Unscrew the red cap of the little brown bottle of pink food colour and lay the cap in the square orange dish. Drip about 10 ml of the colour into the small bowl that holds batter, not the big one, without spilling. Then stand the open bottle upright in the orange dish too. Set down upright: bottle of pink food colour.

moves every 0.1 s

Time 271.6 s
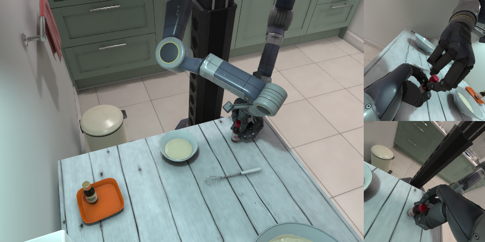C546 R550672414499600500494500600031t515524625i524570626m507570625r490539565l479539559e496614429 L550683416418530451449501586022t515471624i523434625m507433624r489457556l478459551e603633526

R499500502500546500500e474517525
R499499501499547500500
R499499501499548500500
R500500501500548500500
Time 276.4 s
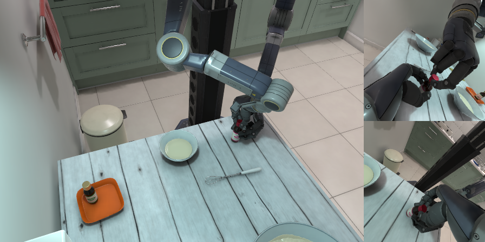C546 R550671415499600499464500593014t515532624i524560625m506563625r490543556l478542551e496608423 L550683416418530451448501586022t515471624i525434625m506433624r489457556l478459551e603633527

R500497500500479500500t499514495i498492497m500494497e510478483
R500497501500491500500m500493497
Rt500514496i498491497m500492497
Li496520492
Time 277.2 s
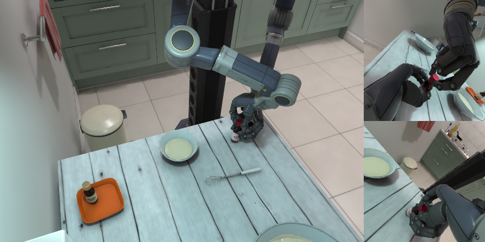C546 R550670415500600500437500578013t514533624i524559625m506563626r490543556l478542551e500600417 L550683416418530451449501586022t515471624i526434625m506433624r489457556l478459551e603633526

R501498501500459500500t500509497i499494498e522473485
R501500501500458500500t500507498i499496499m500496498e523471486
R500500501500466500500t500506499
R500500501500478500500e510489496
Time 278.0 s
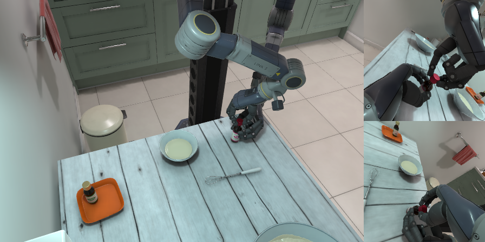C546 R550670415500600499404500527015t514532624i524559625m506563625r490542556l478542551e510588411 L550683416418530451449501586022t515471624i526435625m506433624r489457556l478459551e603633526

Rr500499503l501499503
Rt501507499i499496499m500496499 Lt502467486i496517494m499517494
R500497501t501512497i499494498m499495498r499500500l501500500 L499502502t500486496i498507498m499507498
R499492500r500501498l500501498 L499499502t500501500i500499500m500499500
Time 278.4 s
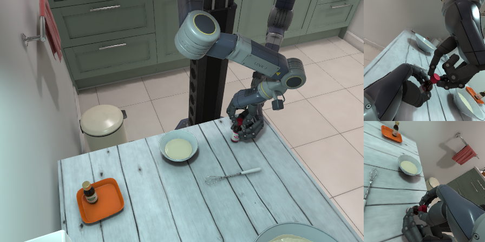C546 R550669415500600500404500527014t514532624i524559625m506563625r490542559l479541553e510587411 L550682416418530451449501586024t515472624i526434625m506432625r489457556l478459551e603633527

R497483499500503500500t501509497e497485494 Lt500502500i501498500m500498500
R494475497500507500500t501507498i499495499m500496499r500501498e494476491 Lt500503500i501497500m500497500
R487477493500515499500i499496499l500500499 Lt500503500i500497500m500497500
R479483489501523499500t502507498 L500499501t500512500i499490500m500489500r500501502l501502502
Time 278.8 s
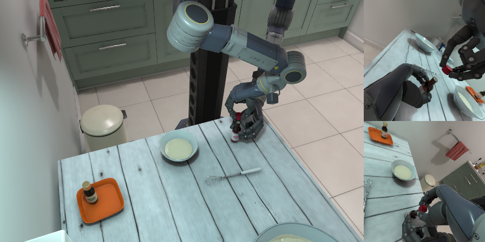C546 R547661413501600499408501539014t514532624i524559625m506563625r490543557l478541552e505580408 L550683416418531451449500586030t515475624i527430625m506429625r489457556l478459551e603633527

R474490485501529499500 Li498489500r500502506l501502505
R473496484501531499500 L500499501i498492500m500495500r500501504l501502505
R473499484501531498500t501506499m500497499e463502506 L504498503i498498500r500501503l500500503
R473499485500531498500m500498499l501500501e465501507 L509496507r500500502l500500502
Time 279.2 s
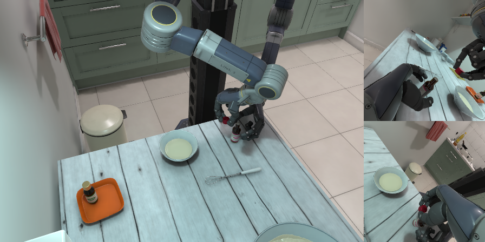C546 R534658405503600500440502580014t515531624i524559625m506562625r490543556l478541551e488581410 L551682417418531451449500586050t515486624i524420625m506421625r490459561l478461556e603633528

R473498485500532499500r500500501e465503510 L515493511
R474499485500532499500t500505498i499497499e467504512 L521489514r500500502l501501502
R473499485499531499500t500504499r500499501e469504513 L525483517r500500502l501500502
R473499485499531499500r500499501l500499501e469505516 L528476517r500500502
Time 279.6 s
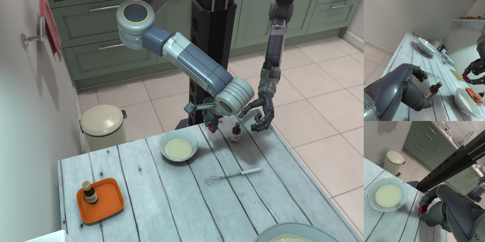C546 R522658398504600498485503599015t514531624i524559625m506562625r490542558l478541552e472583415 L561676423418531451449500586050t515486624i524421625m506421625r490459564l479461558e606631537

R474499485499531499500t501508498i499496499m500497499e471504516 L530473511r500500502l500500501e520491520
R474498485499531499500t502512497i499495498m500496499r500500499l501500500e473503517 L532474503l500500501e525492511
R474498484499531498500t501509497m500497499r500501499l500501499e474503519 L535479494e529495500
R474499484498531498500t501506498i499496498 L536484487e530497491
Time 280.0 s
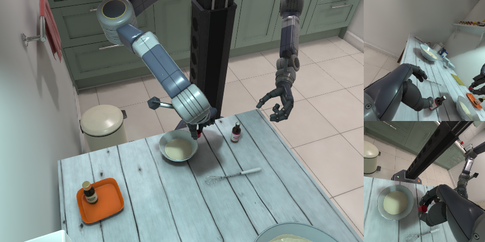C546 R510658391505600494533504594014t515532624i524559625m506563625r490543557l478541552e460584423 L576666422418531451449501586050t515486624i524421625m506421625r490459565l478461560e618627542

R474499485498531499500i499496499m500497499e478509522 L534488485e527497488
R474498485498531500500t501508498i499495499 L530489486r500501501e523497489
R474498485498531500500t501511497i499494498m500496498r500500499 L525491490e518497491
R474498486498531499500m500495498 L518493492e513497493
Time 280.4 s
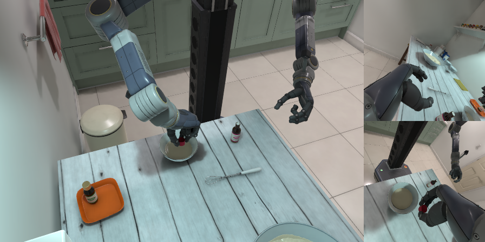C546 R498657383501599490574506568014t514532624i524559625m506562625r490543557l478541552e451587433 L588661416418531452449500586050t515486624i524421625m506421625r490460566l479461560e629625537

R474499485498531500500l500500499 L510496496e506499495
R474499485498531500500 Le501500498
R475498485498531500500 L501500501
R475498485498531501500
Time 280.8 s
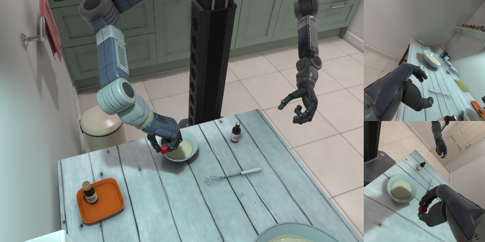C546 R486657376496599488597507525013t514532624i524559625m506562625r490543556l478541551e444589443 L590661415418531451449501586050t515486624i524421625m506421625r490460566l479461560e631625536

R475498484498531501500
R475498484498531501500e491501517
R474499485498532501500t502512497e491499515
R474498485498531501500t502511497e493499514
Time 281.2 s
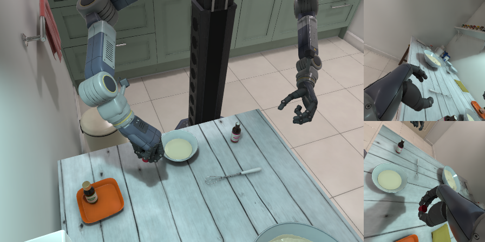C546 R474657369489599490597508476013t515532624i524559625m506562625r490543556l478541551e441590450 L590661415418531451449501586050t515486624i524421625m506421625r490460566l479461560e631625536

R475498484498531501500i498494498e494498510
R475498484498531502500t501510497
R475498484499531502500i499494498
R475498484499532502500t501509498m500496499
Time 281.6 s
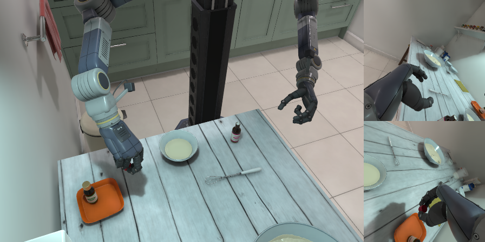C546 R463656362484598494578509439014t515532624i523559625m506562625r490543556l478541551e439589454 L590661415418531451449501586050t515486624i524421625m506421625r490460566l479461560e631625536

R474499484499532502500t501511497e497490497
R475501484499531502500t501512497i498493498m500495498
R478510486499527502500t501510497i498494498
R483519489499522501500
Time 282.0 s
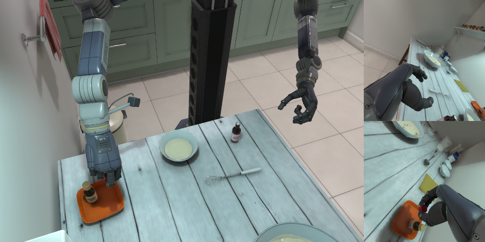C546 R451659355480598503539510408014t515532624i523559625m506562625r490543556l478541551e438586451 L590661415418531451449501586050t515486624i524421625m506421625r490460566l479461560e631625536

R490525494500514501500
R497525499i499494498
R500516501499501501500t501508498i499495498m500497499
Rt501507498
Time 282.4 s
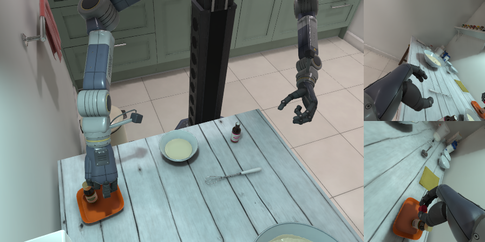C546 R449668353479598504530510405014t514532624i523559625m506562625r490543556l478541551e442590449 L590661415418531451449501586050t515486624i524421625m506421625r490460566l479461560e631625536

R501499502500500500500
Re500497498
Rt501509498
Rt501510498m500496499
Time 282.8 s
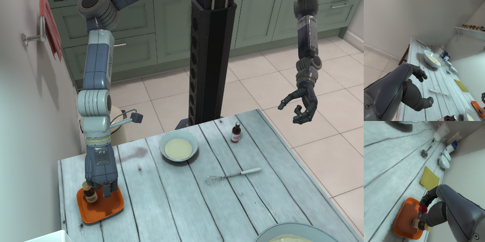C546 R449668354479598504531511405014t514532624i523559625m506562625r490543556l478541551e442590449 L590661415418531451449501586050t515486624i524421625m506421625r490460566l479461560e630625536

hold
hold
Rt501507498m500497499
R501498502t501506498i500496499m500498499 L501500502
Rt500504498i500497499l501500501
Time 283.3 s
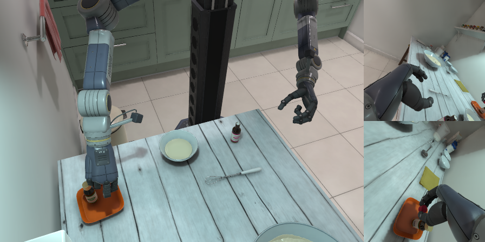C546 R449668354479598504531511405014t514532624i523559625m506563626r490543556l478541551e441590449 L590661415418531451449501586050t515486624i524421625m506421625r490460566l479461560e630625536

R500498501t500504499r500500501
Rt501506499m500497499r500500502l501500502 L501499501
Rt501510498i499495499m500496499r500500501l501500501
R501503501t501511497m500495498r500500499
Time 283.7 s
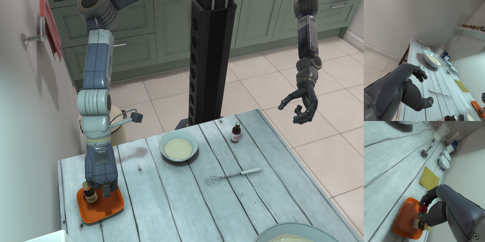C546 R449668354479598504531511405014t514532624i524559625m506563625r490543558l479541553e441590449 L590661415418531451449501586050t515486624i524421625m506421625r490460566l479461560e631625536

R502511502t501509497m500496498l500500499
R502519502t501507498i499496498m500497498
R501524502t501505499i499496499m500498499
R500525502m500497499
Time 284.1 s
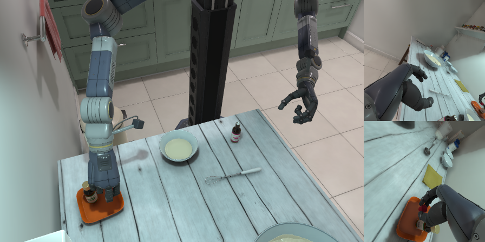C546 R449676354479598505531511405014t514532624i524559625m506563625r490543556l478541552e444594448 L590661415418531451449501586050t515486624i524421625m506421625r490460566l479461560e631625536

R500524502t501508498i499495499m500496499e510511495
R498521502t501508498i499496498e509509495
R498517502t501506498m500498499e508509496
R498513502t501505499i499497499e507507497
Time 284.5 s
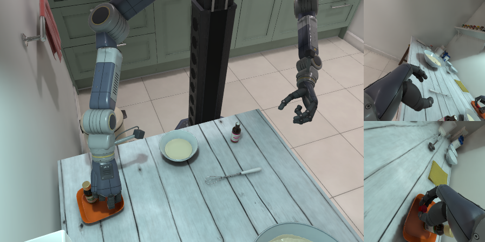C546 R449686354480598505531511405014t514532624i524559625m506563625r490543556l478541552e448599446 L590661415418531451449501586050t515486624i524421625m506421625r490460566l479461560e631625536

R498509501r500500501l500500501
R499505502t501509498i499495499m500496499
Rr499500500l501500500
R500499501t501508497i499496498m500497499
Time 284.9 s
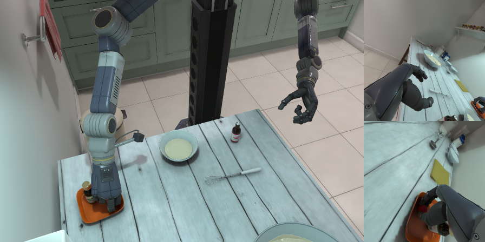C546 R448689355479598504531511405014t515532624i524559625m506563625r490542557l478541552e450600445 L590661415418531451449501586050t515486624i524421625m506421625r490460566l479461560e631625536

Rt501506498m500498499l500500499
Rt501504499i499497499
R501499501t500503500i500498500m500499500
Rt500501500i500499500m500499500l501500500
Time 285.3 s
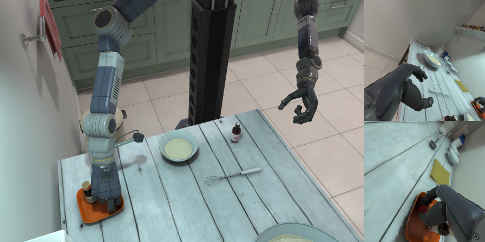C546 R448689355479598504531511405015t514531624i524559625m506563625r489542557l478541551e450600445 L590661415418531451449501586050t515486624i524421625m506421625r490460566l479461560e631625536

Rt500499500i500502500m500501500
Rt500498500i500503500m500503500
Rt500497500i500504500m500504500
Rt500496500i500508500m500505500r500500502l500500501
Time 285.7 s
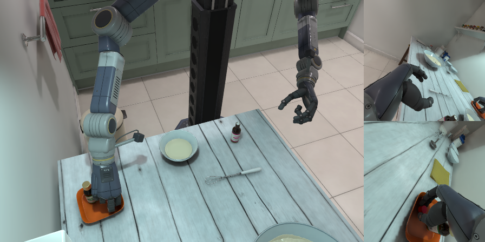C546 R448689355479598504531511405019t514529625i524561625m506565625r489542557l478541551e450600445 L590661415418531451449501586050t515486624i524421625m506421625r490460566l479461560e631625536

Rt501497500i500510501m500503500l500499503
Ri500509501r500498506
Ri500507501r500499504l501497504
Ri500506501r500500504l501498503
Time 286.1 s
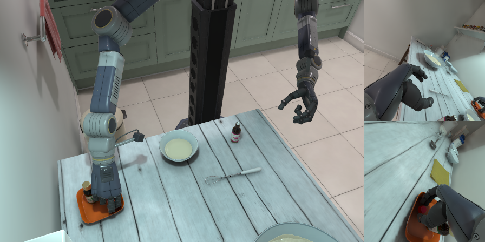C546 R448689355479598504531511405027t515526624i523568625m506568625r490541561l478540554e450600445 L590661415418531451449501586050t515486624i524421625m506421625r490460566l479461560e631625536

Rr500500502l501499503
Rr500500502e506509503
Rr500500502l500500502e509516506
Ri501502500r500500502e510516506
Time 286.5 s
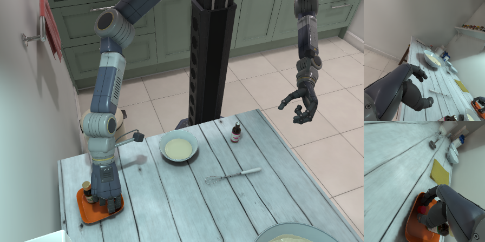C546 R448688354480598504531510405029t515526624i523570626m506568625r490541565l479538558e452603447 L590661415418531451449501586050t515486624i524421625m506421625r490460566l479461560e631625536

Re511515505
Ri501501500r500499501l501501501e512514503
Re513514503
R501500501i501500500e514513502
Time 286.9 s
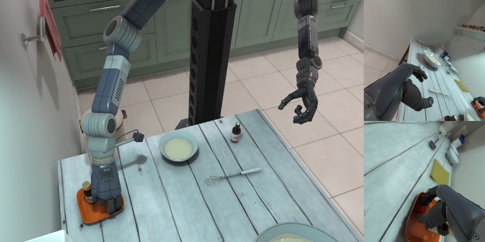C546 R448689354480598504531510405029t515526624i524571625m506568625r490540566l479539560e457610449 L590661415418531451449501586050t515486624i524421625m506421625r490460566l479461560e631625536

Re514512501
Ri500499501e514511500
Re514511500
Ri500499500e514510499
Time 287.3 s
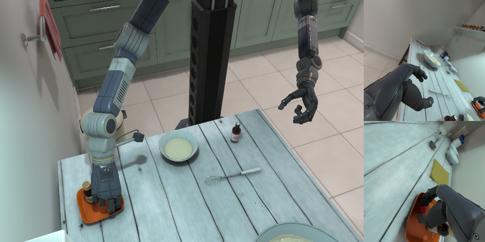C546 R448688354480598504531510405028t515526624i524570626m506568625r490540566l479539560e463615449 L590661415418531451449501586050t515486624i524421625m506421625r490460566l479461560e631625536

Ri500499500e515508498
R500499501e514507498
R502491501e507505501
R504481501i499499500
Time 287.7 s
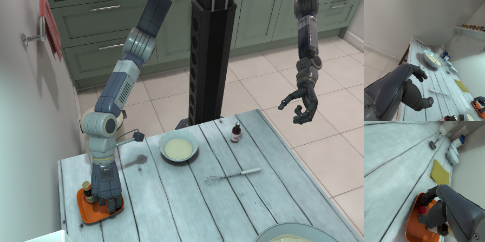C546 R448687355480598505531511405028t515526624i524569626m506568625r490540566l479539560e468618449 L590661415418531451449501586050t515486624i524421625m506421625r490460566l479461560e631625536

R505467500
R506456500
R507447500500501499500
R511444502500501497500
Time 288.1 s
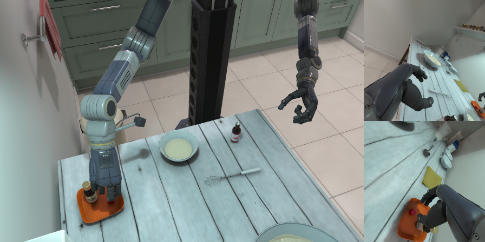C546 R451672354480598504530510405028t515526624i523568626m506568625r490540566l479539560e466618451 L590661415418531451449501586050t515486624i524421625m506421625r490460566l479461560e631625536

R526454507499504492500
R543469512499507486500
R552481516499508482500e514513513
R555487518499509480500e518516518
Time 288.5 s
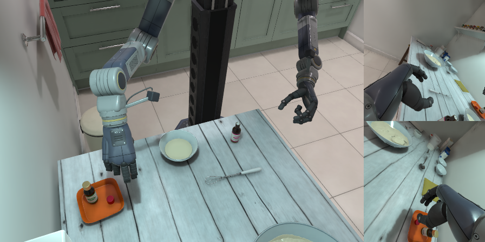C546 R468654358499600503523503403028t515526624i523568626m506568625r490540566l479539560e470622455 L590661415418531451449501586050t515486624i524421625m506421625r490460566l479461560e631625536

R554491523499510479500e525519523
R552494528498510478500e531520529
R549497533498510478500
R546500537498510478500
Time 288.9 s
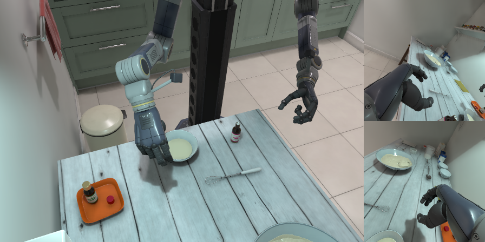C546 R493651369531595497507495400028t515526624i523568626m506568625r490540566l479539560e484631469 L590661415418531451449501586050t515486624i524421625m506421625r490460566l479461560e631625536

R542504542499511477500
R538507546499511477500
R534510549498510478500
R531513552498509478500
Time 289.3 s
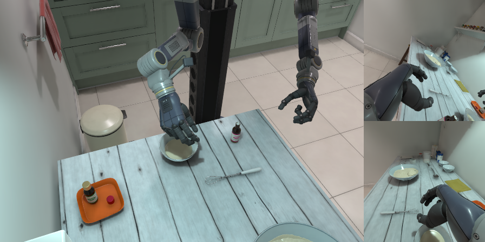C546 R511653389560579486487492401028t515526624i523568626m506568625r490540566l479539560e513633490 L590661415418531451449501586050t515486624i524421625m506421625r490460566l479461560e631625536

R529515554499509479500
R528517554499509479500e567464529
R528519554499509479500e557462521
R528521550499509480500
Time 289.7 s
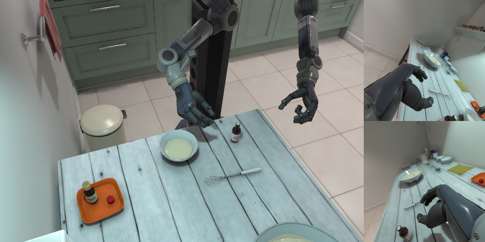C546 R525660411579555473470496405028t515526624i523568626m506568625r490540566l479539560e543618504 L590661415418531451449501586050t515486624i524421625m506421625r490460566l479461560e631625536

R525528535499506485500
R521534518499503491500
R515533505500501496500
R510527499e498505493
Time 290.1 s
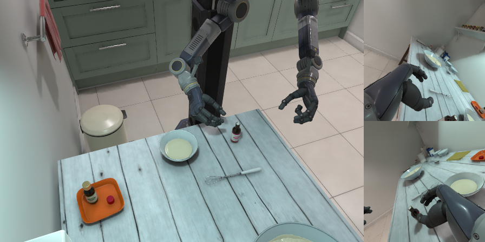C546 R535672421584542467463500407028t515526624i523568626m506568625r490540566l479539560e549613505 L590661415418531451449501586050t515486624i524421625m506421625r490460566l479461560e631625536

R505515498i501500500
hold
R500500501
hold
hold
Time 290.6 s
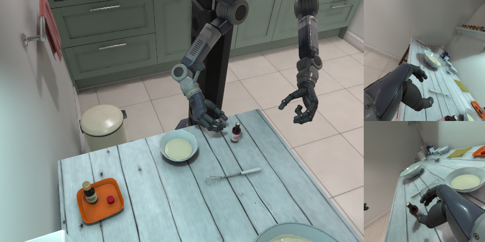C546 R537676420584542467464500407028t515526625i524568626m506568625r490540566l479539560e548614504 L590661415418531451449501586050t515486624i524421625m506421625r490460566l479461560e631625536

hold
R498500500
hold
hold
hold
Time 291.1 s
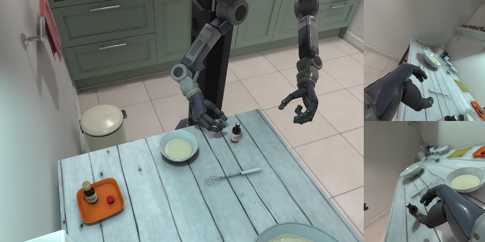C546 R536676420584542467464500407028t515526625i524568626m506568625r490540566l479539560e548614504 L590661415418531451449501586050t515486624i524421625m506421625r490460566l479461560e631625536

R503502498t500492500i500508500m500507500
R508505495t500489500i500511500m500511500
R512507493
R515508493
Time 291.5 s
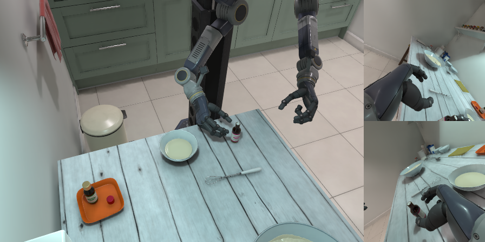C546 R541679417584542467464500407048t515516625i524578626m506579625r490540566l479539560e548614503 L590661415418531451449501586050t515486624i524421625m506421625r490460566l479461560e631625536

R516508494t500498500
R515507495
R511505496
R508504497
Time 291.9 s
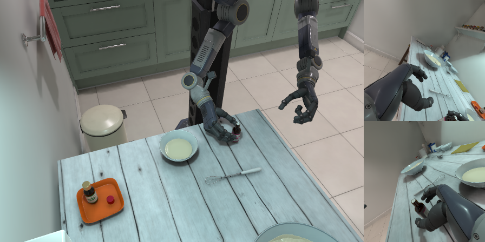C546 R547682415584542467464500407050t515514625i524579626m506579625r490540566l479539560e549614502 L590661415418531451449501586050t515486624i524421625m506421625r490460566l479461560e631625536

R504502499
hold
hold
Rt500509500i500490500m500491500
Rt500513500i500487500m500488500
